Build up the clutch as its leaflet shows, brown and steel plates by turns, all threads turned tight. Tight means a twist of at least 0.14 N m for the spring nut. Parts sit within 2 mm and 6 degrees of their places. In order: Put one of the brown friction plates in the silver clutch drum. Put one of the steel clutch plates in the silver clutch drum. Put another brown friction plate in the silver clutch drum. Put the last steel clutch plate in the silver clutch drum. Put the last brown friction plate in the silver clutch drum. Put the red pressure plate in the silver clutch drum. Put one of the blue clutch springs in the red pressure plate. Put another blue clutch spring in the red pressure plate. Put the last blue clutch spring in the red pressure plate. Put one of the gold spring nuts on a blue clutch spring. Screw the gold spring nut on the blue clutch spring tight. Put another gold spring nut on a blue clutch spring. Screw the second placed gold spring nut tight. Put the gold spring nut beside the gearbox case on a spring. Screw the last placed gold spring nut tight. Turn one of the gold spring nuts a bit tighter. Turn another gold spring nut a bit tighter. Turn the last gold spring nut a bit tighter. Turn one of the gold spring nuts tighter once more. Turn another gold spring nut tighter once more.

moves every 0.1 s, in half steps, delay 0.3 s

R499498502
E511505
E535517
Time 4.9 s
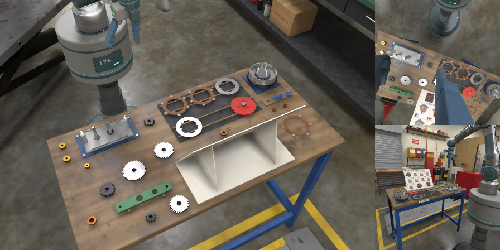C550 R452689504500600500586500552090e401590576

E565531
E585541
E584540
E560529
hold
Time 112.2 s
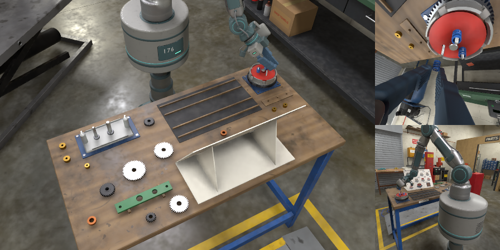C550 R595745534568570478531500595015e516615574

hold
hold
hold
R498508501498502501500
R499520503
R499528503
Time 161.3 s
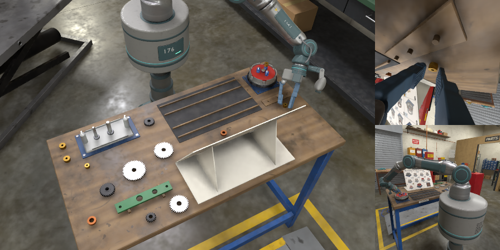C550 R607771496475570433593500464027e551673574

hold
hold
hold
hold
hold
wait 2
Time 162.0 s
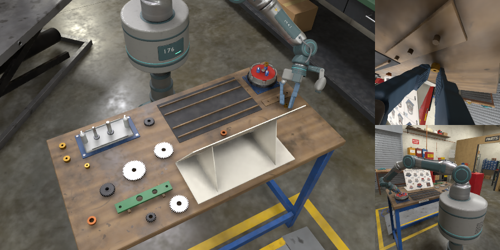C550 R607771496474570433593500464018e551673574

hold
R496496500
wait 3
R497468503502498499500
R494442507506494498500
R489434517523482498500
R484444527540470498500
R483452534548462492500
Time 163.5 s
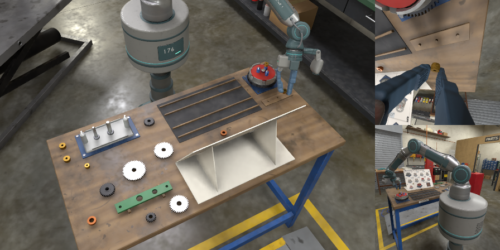C550 R604755503495588454600502493018e539643572

R481464536500468474500
R485478526494482480500
R487490520491490486500
R485492517489494487500
R483488516489496487500
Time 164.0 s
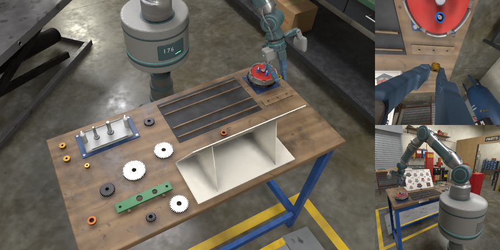C550 R600745514532591472592477531018e522621572

R487490526491494487500
R491494529492492490500
R488500524491494496500
R486500521490496497500
R484498520490496497500
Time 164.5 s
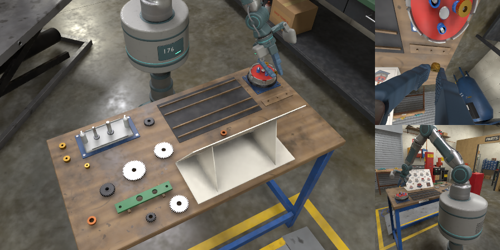C550 R596743519545583467586469539018e518615576

R484498520489494495500
R486500521489494495500
R485500521491496495500
R482500524488494498500
R471504543474484509500
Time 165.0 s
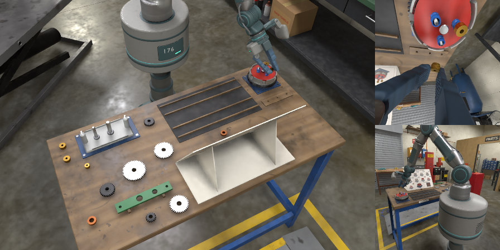C550 R593743524551578462583469547018e517613578

R460508560462478519500
R459508554463482521500
R470506536471486518500
R483504517485492511500
hold
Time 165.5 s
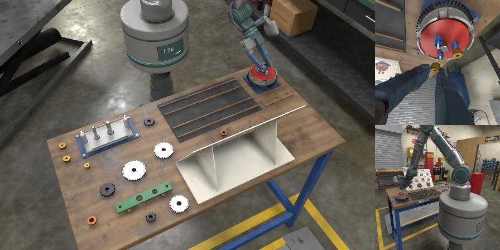C550 R587745534552572454577484562018e519612584

hold
hold
hold
R499498501
R499504501
R497508503
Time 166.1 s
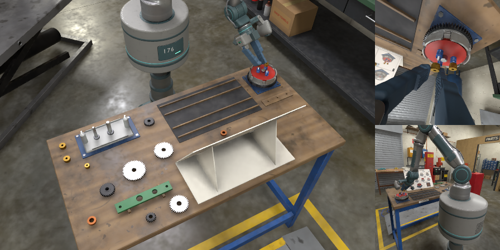C550 R583746539549569447574499568018e521612588

R497508503
R497508503
R497510500501500501500
R497510500
R497506500
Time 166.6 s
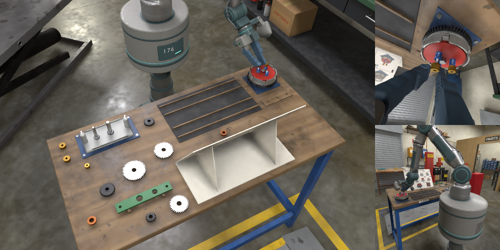C550 R583748539549569447574499568018e523613587

hold
R496496502
hold
hold
hold
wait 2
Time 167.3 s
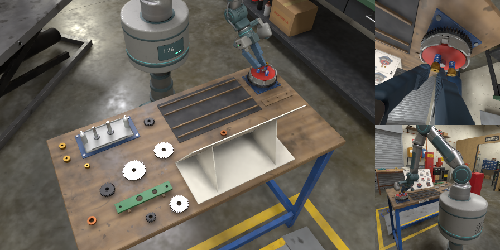C550 R583750539549570448574499568018e524615586

R496496502500500500510
R496496502500500500508
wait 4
R497498500503498503500
R499500504509492508500
R498504509516482518500
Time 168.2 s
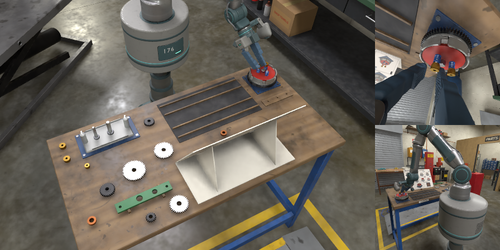C550 R583750540549570448574499568026e524615587

R496506510525474526500
R493506510526472530500
R492502507521474527500
R491502505514478525500
R492502506513478522500
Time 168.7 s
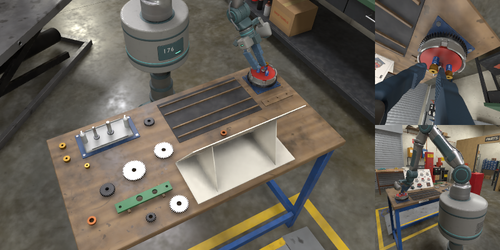C550 R583751541545581462565499576026e520612584

R495502510516472528500
R492502510518466536500
R488504506515464539500
R487504505514466538500
R490500501508474529500
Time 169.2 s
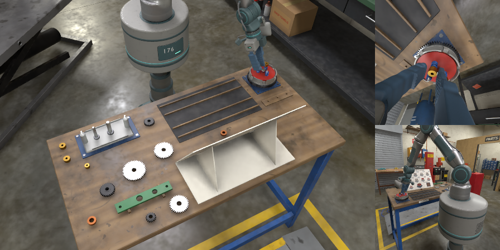C550 R582753543529594485545500589026e518613581

R491498498505484519500
R492498500502492510500
R496498501501498504500
hold
R498498500
